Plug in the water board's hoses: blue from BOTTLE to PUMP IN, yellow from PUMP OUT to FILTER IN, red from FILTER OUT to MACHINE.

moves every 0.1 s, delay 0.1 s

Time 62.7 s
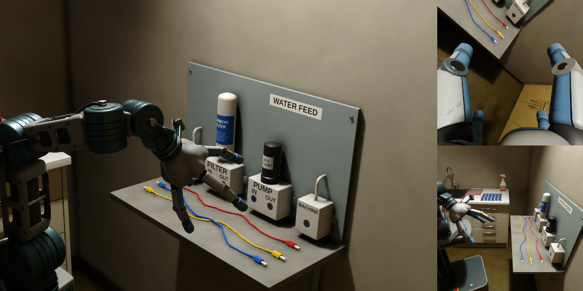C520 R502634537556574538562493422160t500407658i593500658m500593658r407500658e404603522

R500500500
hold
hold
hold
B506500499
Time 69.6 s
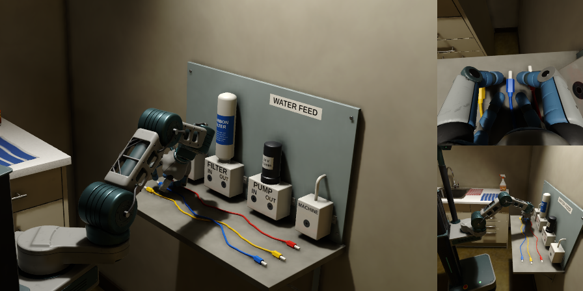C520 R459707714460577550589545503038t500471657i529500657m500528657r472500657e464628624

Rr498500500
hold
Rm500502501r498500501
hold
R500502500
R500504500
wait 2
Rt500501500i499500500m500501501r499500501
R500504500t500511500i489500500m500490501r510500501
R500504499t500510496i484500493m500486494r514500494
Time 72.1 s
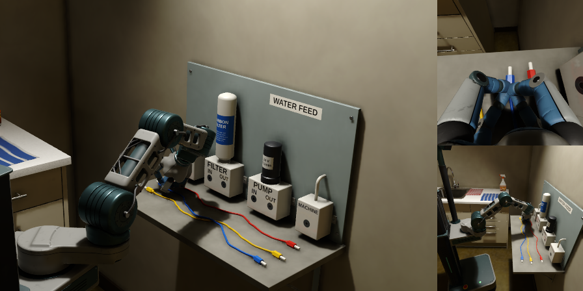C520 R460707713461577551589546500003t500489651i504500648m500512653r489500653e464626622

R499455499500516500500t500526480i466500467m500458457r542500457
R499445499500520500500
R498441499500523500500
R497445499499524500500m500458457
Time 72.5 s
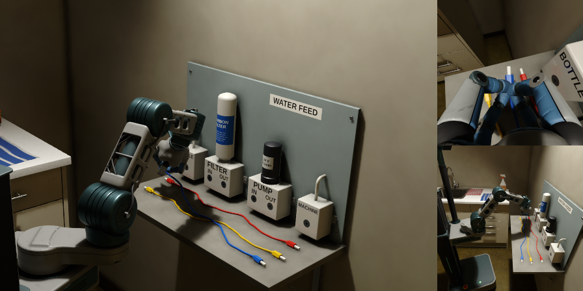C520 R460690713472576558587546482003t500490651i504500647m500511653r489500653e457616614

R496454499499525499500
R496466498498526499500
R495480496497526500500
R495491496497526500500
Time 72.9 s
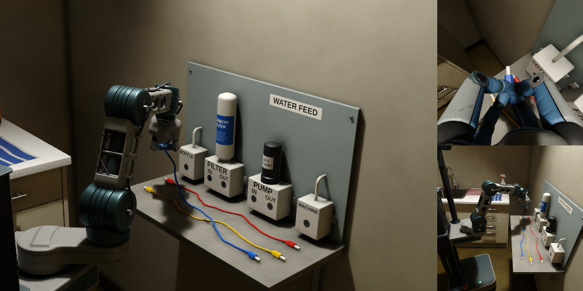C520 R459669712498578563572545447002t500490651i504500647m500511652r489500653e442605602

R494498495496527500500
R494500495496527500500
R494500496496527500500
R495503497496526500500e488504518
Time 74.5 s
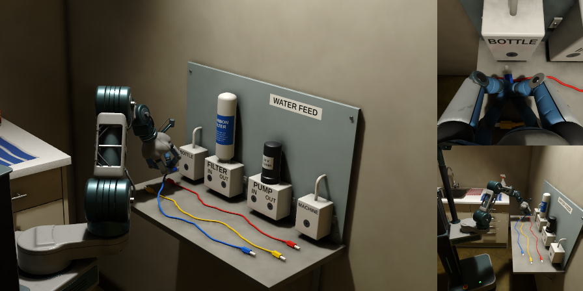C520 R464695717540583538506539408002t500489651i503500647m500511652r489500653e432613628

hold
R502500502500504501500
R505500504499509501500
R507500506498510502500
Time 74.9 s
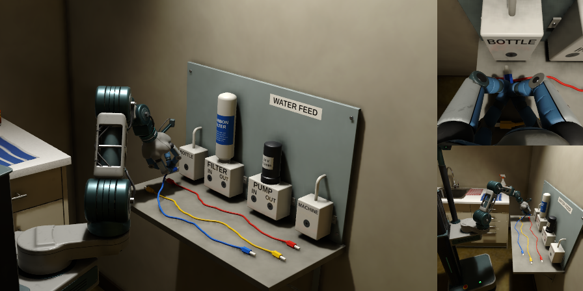C520 R465695717540584537504539408002t500489651i503500647m500511652r489500653e432613628

R506500505498509502500
R506499504499506501500
R505500504
R504500505
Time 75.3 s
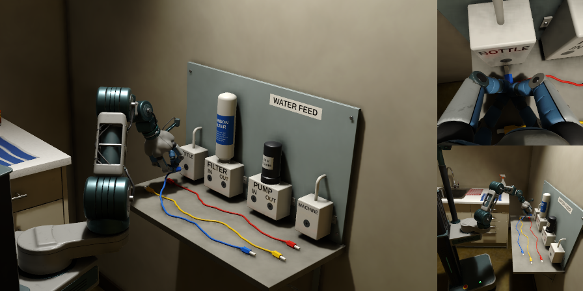C520 R468695719542585530492537407002t500489651i503500647m500511652r489500653e432615634

R504500504
R503500503
R503499502
hold
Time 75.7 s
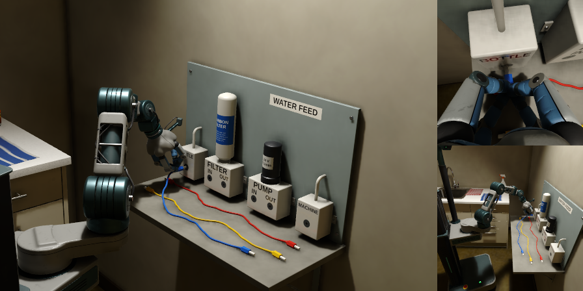C520 R469695721543585530491537407002t500489651i503500647m500511652r489500653e432616636

hold
hold
R502500502501497499500
R504500504501495499500
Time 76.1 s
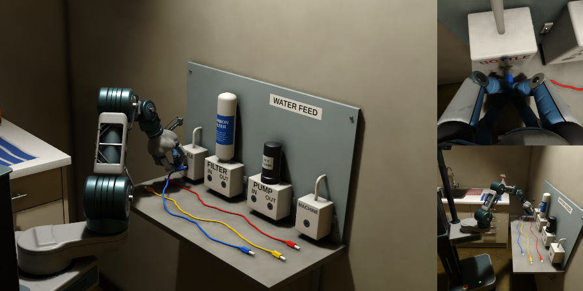C520 R470695721543585530491537407003t500489651i503500647m500511652r489500653e432616636

R505500505502494499500
R507499506502494498500
R509499508
R509500508501498500500
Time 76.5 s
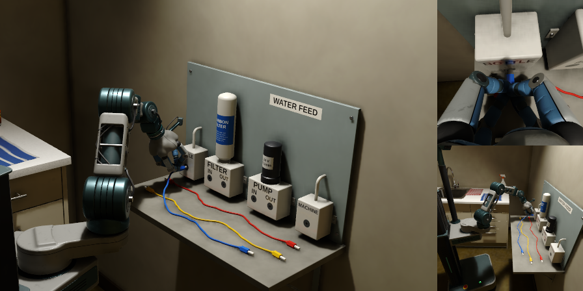C520 R471695723541584535500538408003t500489651i503500647m500511652r490500653e434616635

R510499509
R513499509
R513499509
R512499509502501498500
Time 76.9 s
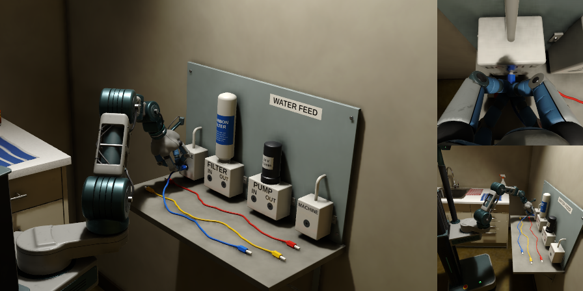C520 R471695724540585535502537407003t500489651i503500647m500512653r489500653e435617636

R510499506i468500468
R503499501
R499499499
R497499497
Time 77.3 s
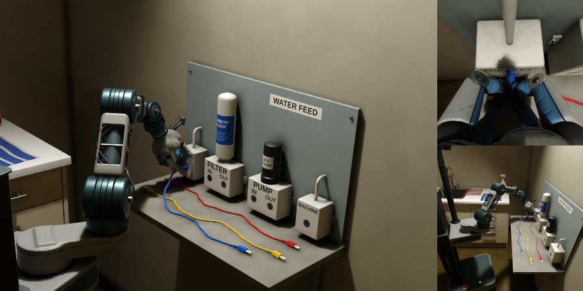C520 R472695724541584535502538407003t500489651i503500647m500512653r489500653e435617636

R497499497
R498499497
hold
R498500498
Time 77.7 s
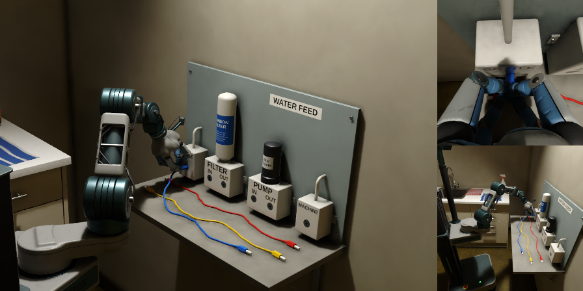C520 R472695724541584536502539408003t500489651i503500647m500511653r490500653e434616635

hold
hold
hold
hold
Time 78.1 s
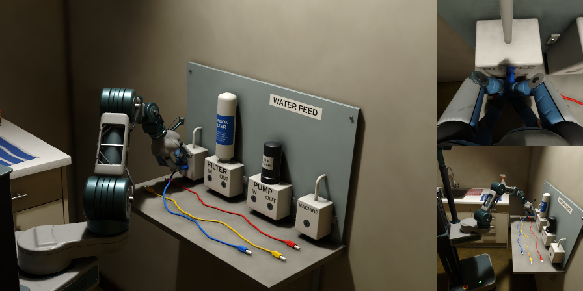C520 R472695724542583536502539408003t500489651i503500647m500511653r490500652e434616635

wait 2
R497499498i468500469m500459459r540500459
R497498497t500515490i480500484m500470475r529500475
R496496496t500496502i506500503m500496497r503500497
R494493494t500483506i524500509m500516504r483500504
R491485488500501500500t500483506i525500510m500519505r480500505
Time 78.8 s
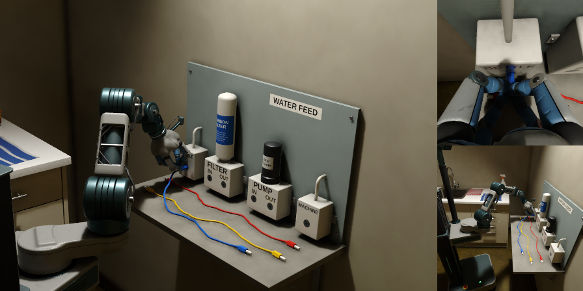C520 R471694722541584536502539408011t500483653i509500650m500514653r488500652e434615634

R491480480500504500500m500516504r482500505
R497478465500510500500m500508502
R506478453500516499500m500502501r497500501
R516482446500520499500
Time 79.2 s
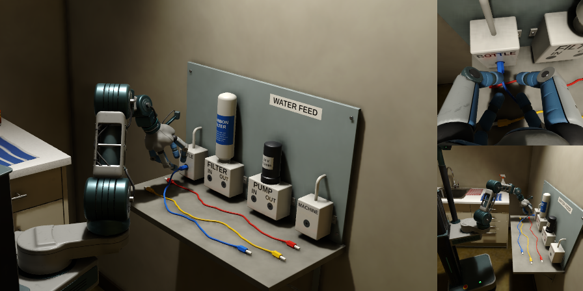C520 R470685709546583531490540409039t500471657i528500657m500529657r471500657e432609623

R523487445500522499500
R526492444500524498500
R528495444500525498500e505501481
R529498445500525498500e507510483
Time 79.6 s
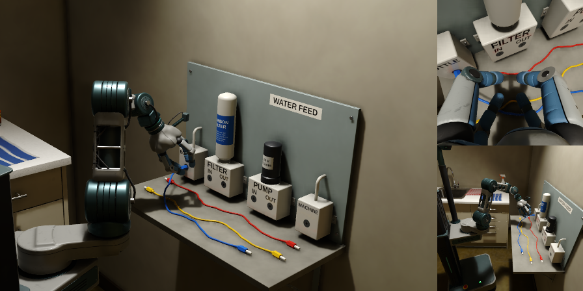C520 R479681688555582517465542416039t500471657i529500657m500529658r471500657e433606614

R530500444499525498500
R529503445499524498500
R528506446499524498500
R529508444499524498500
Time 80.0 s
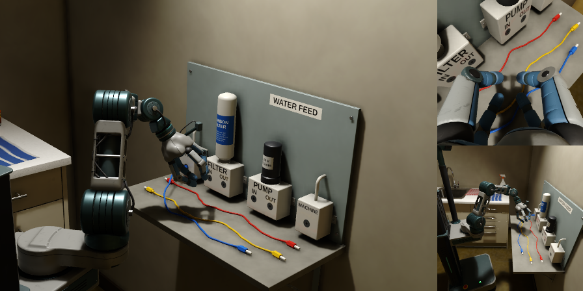C520 R494681660560580494436543436039t500471657i529500657m500529658r470500657e436612606

R529510446499524498500
R529511447499524498500
R528512447499523498500
R526512451499521498500
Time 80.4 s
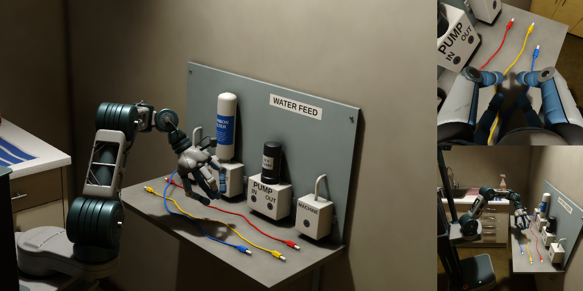C520 R504685640557578475420544459039t500471657i529500657m500529658r470500657e439618603

R524511456499519498500
R519509465499516499500
R514507474499512500500
R507504486499506500500
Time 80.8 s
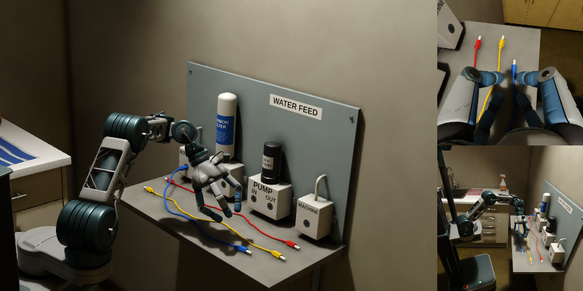C520 R514690622549577460413545480039t500471657i529500657m500529658r470500657e445625602

hold
hold
hold
hold
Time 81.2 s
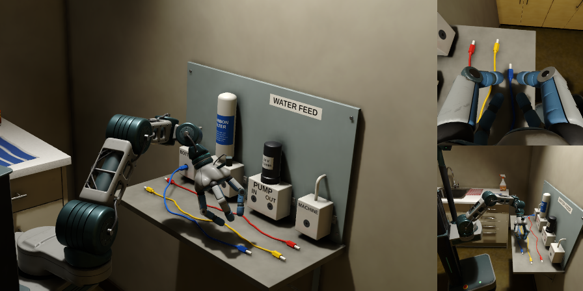C520 R515690619548577458413545483039t500471657i529500657m500529658r470500657e446626602

hold
R508511494500501500500
R515523488
R518531484500502500500
R516532486
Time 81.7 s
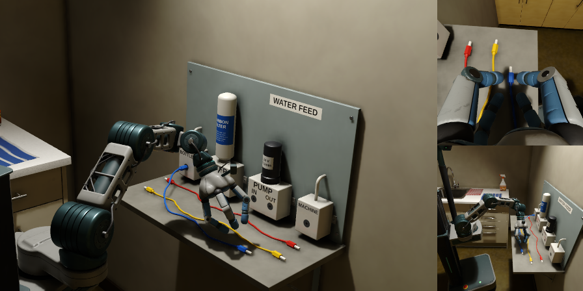C520 R520698615547577457412545484039t500471657i529500657m500529658r470500657e449633601

R511528491
R505520495500500499500
R501510499
hold
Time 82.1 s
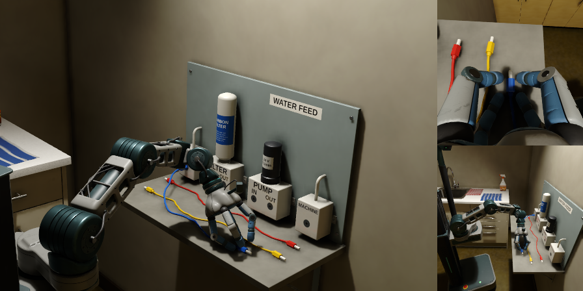C520 R523707613548576456413546485037t500471657i529500657m500527657r472500657e449641600

hold
Rm500503501
Rm500504501r497500501
R501499499
R501497499m500505501r496500502
R502498499
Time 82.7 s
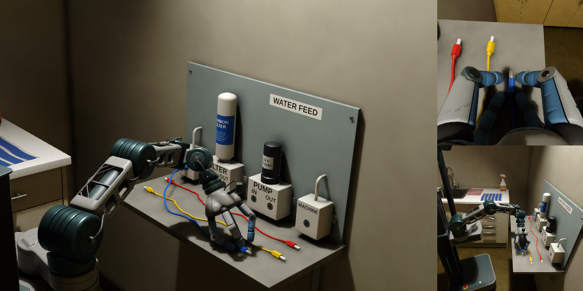C520 R523707613548576457413546485038t500471657i529500657m500528657r471500657e449642600

R502500499m500502501r499500501
R502503500m500499500r501500500
R501505500
hold
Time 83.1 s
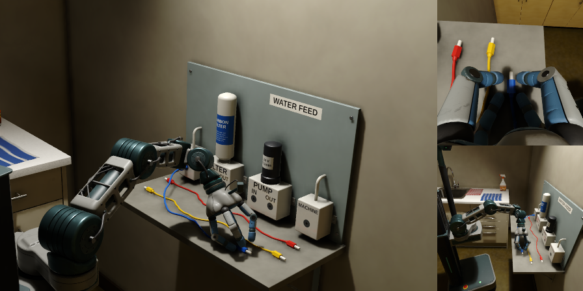C520 R524707612548576457413546485038t500471657i529500657m500529657r472500657e450641600

Rr498500500
hold
Rm500503502r497500501
R500503500t500506500i494500500m500497501r503500501
Rt500505499i494500498m500497499r503500499
R499503501t500517492i474500487m500477488r524500488
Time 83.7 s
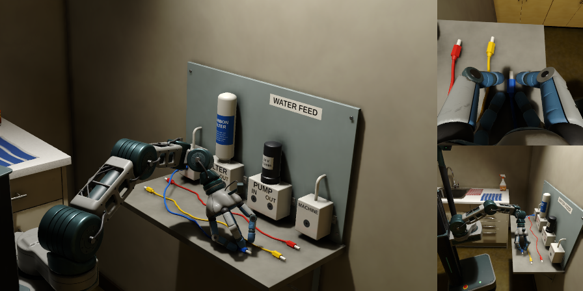C520 R523707613548576457413546485029t500475657i525500657m500524656r476500656e450642600

R499503501t500530481i456500468m500458470r542500470
R499502502t500535474i451500455m500452456r548500456
R499501501t500522484i469500471m500461465r538500465
R498501501t500523483i469500471m500459461r539500463
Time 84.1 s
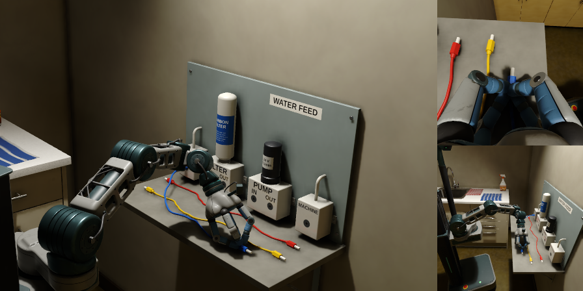C520 R523708613548576457413546485004t500489649i504500646m500513651r489500651e449643600

R498501501t500524483m500459461r539500462
R499501502
R499501501t500524482i469500470m500459460
Rr540500461
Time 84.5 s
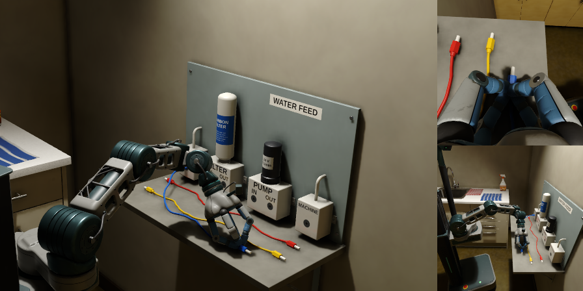C520 R523709613548576457413546485004t500489650i503500646m500512652r489500651e449643600

Rt500525481m500458459
Rr540500460
hold
Ri468500469
hold
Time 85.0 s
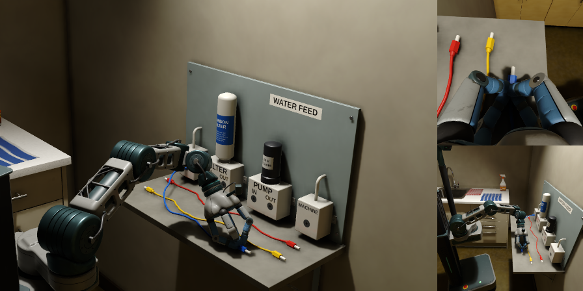C520 R522709613548576457413546485004t500489650i503500647m500512652r489500652e449643600

hold
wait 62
R504491504500495500500t500522485i472500475m500462466r536500467
R508480508500489500500t500523483i470500472m500460462r538500463
R510469514500482500500t500525481i469500469m500458459r540500460
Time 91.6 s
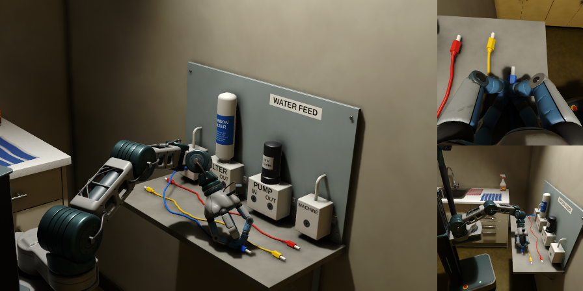C520 R523707614549576458413546482004t500489650i503500647m500512652r489500652e449642600

R510465518500477501500i468500468m500458458r540500459
R505469522501474501500
R499476524501474502500e482486479
R493483526501473502500
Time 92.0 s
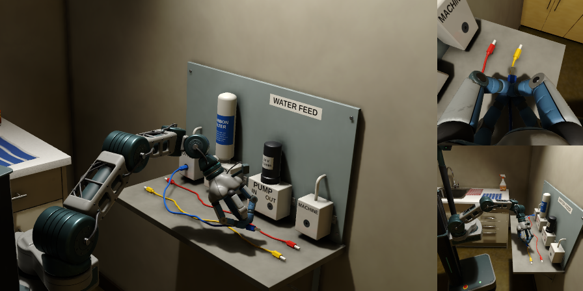C520 R527694622558577475422545456004t500489650i503500647m500512652r489500652e444634593

R489489528501473502500
R486492528501474503500e486482481
R487491529501474503500e492477481
R487492528500473503500e497477483
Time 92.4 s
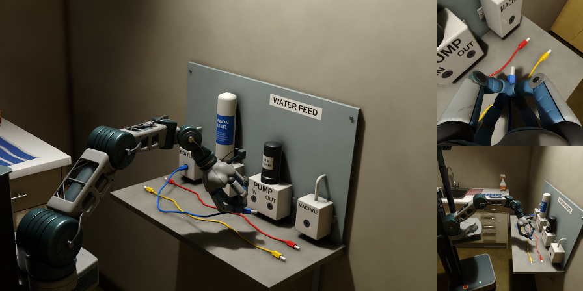C520 R523689634561579499443543430004t500489650i503500647m500512652r489500652e437628586

R488493528500473504500e501482484
R492498527500473504500e507490489
R498504526499474503500
R507512523500475502500
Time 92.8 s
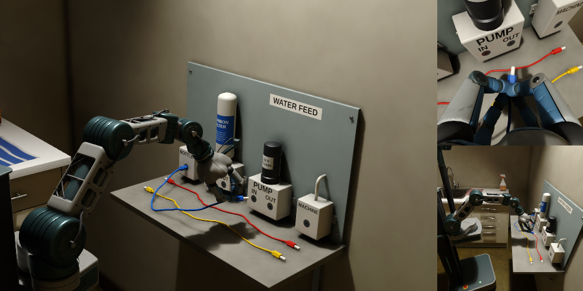C520 R518686648552582523477540411004t500489650i503500647m500512652r489500652e439621580

R514519519500478501500
R517521513500483501500
R514517509501488501500
R508510504
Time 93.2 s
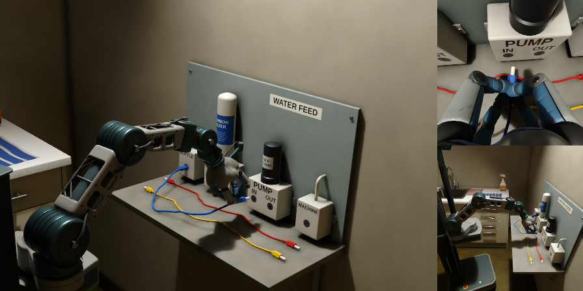C520 R522693656542583536503538408004t500489650i503500647m500512652r489500652e448625581

R503504501501498500500
hold
hold
hold
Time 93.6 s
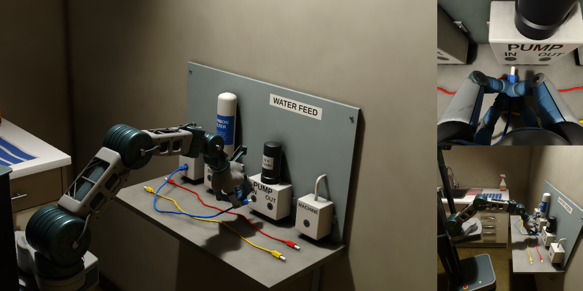C520 R524695657540583538506539408004t500489650i503500647m500512652r489500652e449626580

hold
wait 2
R501500501500498500500
R502500503500495500500
R503500503500493500500
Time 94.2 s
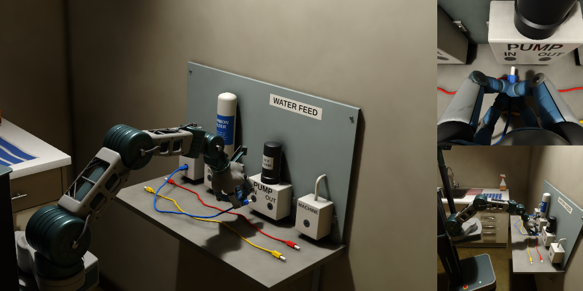C520 R524695657540583539507539408004t500489650i503500647m500512652r489500652e449626580

R503500503499494500500
R503499504500496500500
R503499505
R504500503500500500500
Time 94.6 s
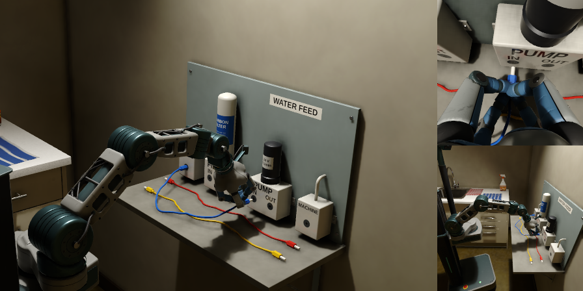C520 R525695659537583542515539409004t500489650i503500647m500512652r489500652e452627580

R504500503
R503500504
R503500503
hold
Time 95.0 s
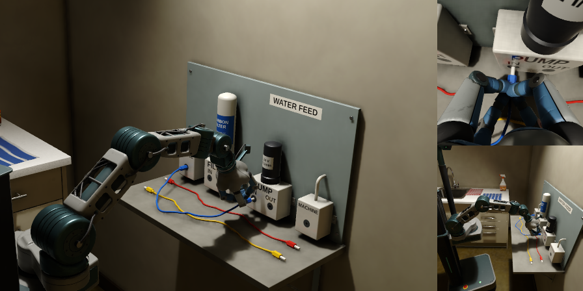C520 R527695660537583542515539409004t500489650i503500647m500512652r489500652e454628582

Rt500526481
R500500500
Rr541500459
Rt500526480
R502500502500501500500
